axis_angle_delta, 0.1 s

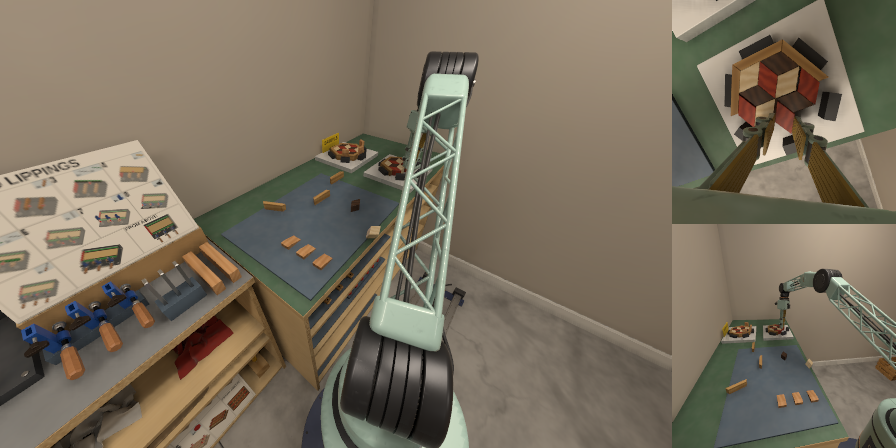R 398 -943 79, 6 10 -99, -50 -86 -12, 35. Base. Head -52 41. Camera 32 144 601, 47 -59 -66, -79 -62 0

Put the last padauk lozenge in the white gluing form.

position: 0.0 0.0 -0.1; rotation: 0.62 -0.79 -0.01 0.5; gripper: 4.7
base: 0.0 0.0 0.0
